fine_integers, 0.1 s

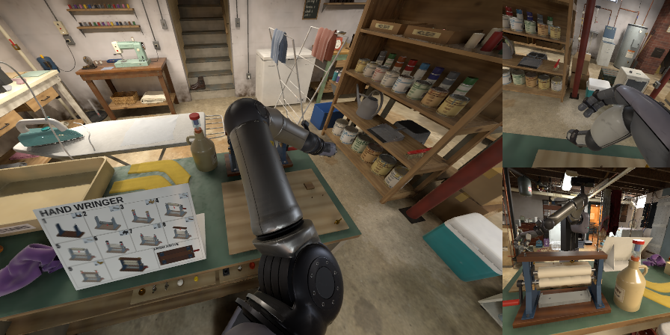R 153 -698 218, 20 -58 -79, -90 -42 8, 30, tips 12 18 105, 20 61 105, 5 61 105, -8 34 55. Base. Head -56 46. Camera 96 -70 681, 39 -58 -72, -83 -56 0
15266,-69770,21813,22414,-13843,7020,3033,1223,1774,10461,1979,6075,10527,525,6059,10514,-827,3380,5546,0,0,0,-9734,7966

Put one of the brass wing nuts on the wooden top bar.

10676,-66378,19592,20640,-16392,6263,2995,1235,1762,10461,1992,6061,10440,539,6030,10553,-826,3394,5613,13,7,2,-9726,7965
